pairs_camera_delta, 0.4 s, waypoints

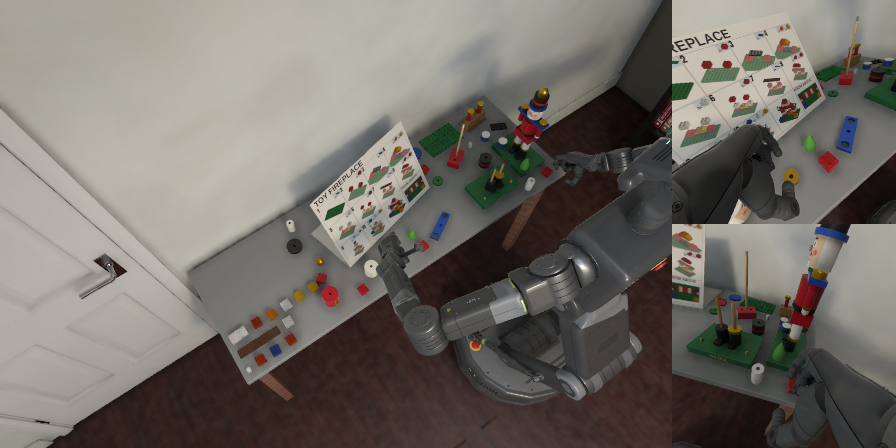R 807 -171 1784, -27 57 77, -43 -79 44, 29, tips 16 16 107, 16 77 108, 6 43 74, -10 40 66, -21 39 60. L 230 90 1712, 46 26 85, 36 81 -45, 23, tips 16 -21 107, 16 -73 108, 7 -44 71, -10 -40 63, -21 -39 57. Base. Camera 1684, -8 -45 -89

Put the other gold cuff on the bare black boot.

R: position x=+0 y=+0 z=+0 rotation rx=-0.1 ry=+0.0 rz=+0.0 grip=+1 thumb thumb_x=+0 thumb_y=+0 thumb_z=+0 index index_x=+0 index_y=-1 index_z=+0 middle middle_x=+0 middle_y=+0 middle_z=+0 ring ring_x=+0 ring_y=+0 ring_z=+0 little little_x=+0 little_y=+0 little_z=+0 | L: position x=-22 y=+10 z=+47 rotation rx=-0.9 ry=-4.3 rz=-6.6 grip=+6 thumb thumb_x=+0 thumb_y=+4 thumb_z=-1 index index_x=+0 index_y=-5 index_z=-1 middle middle_x=+0 middle_y=+0 middle_z=+3 ring ring_x=+0 ring_y=+0 ring_z=+3 little little_x=+0 little_y=+0 little_z=+2
